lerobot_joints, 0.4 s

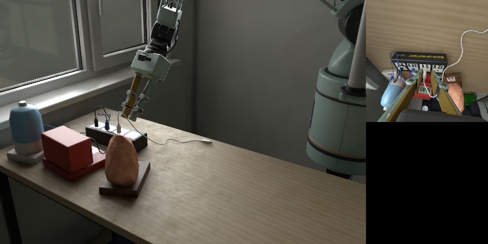R joints -23 51 113 94 32 26, 699 474 122, 5 60 -80, -100 6 -1, 30. Torso joints 212. Base. Camera -177 1412 643, 51 -76 -40, -83 -56 1
{"j1.pos": -22.7, "j2.pos": 51.2, "j3.pos": 112.7, "j4.pos": 94.3, "j5.pos": 32.2, "j6.pos": 26.4, "grip.pos": 17, "t1.pos": 212.4, "forward.pos": 0.0, "left.pos": 0.0, "turn_left.pos": 0.0}

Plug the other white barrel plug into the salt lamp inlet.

{"j1.pos": -15.4, "j2.pos": 51.8, "j3.pos": 111.7, "j4.pos": 68.8, "j5.pos": 45.8, "j6.pos": 21.1, "grip.pos": 17, "t1.pos": 212.3, "forward.pos": -0.1, "left.pos": 0.1, "turn_left.pos": 0.0}
